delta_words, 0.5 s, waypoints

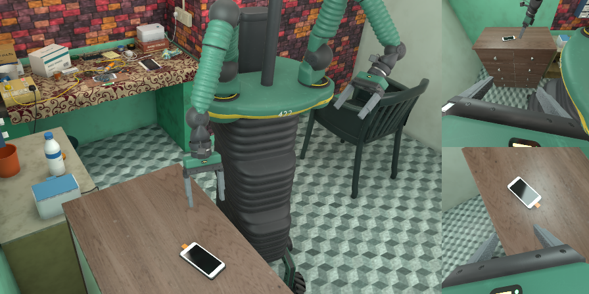R -20 883 946, 12 93 -35, -95 0 -32, 91. L 473 720 1245, -59 67 -45, -45 20 87, 110. Base. Camera 1212, 2 58 81, 100 -3 0

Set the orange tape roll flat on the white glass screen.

R left 4 up 1 away 2 tipaway 0 L left 4 up 2 away 3 tipaway 0 B369482475
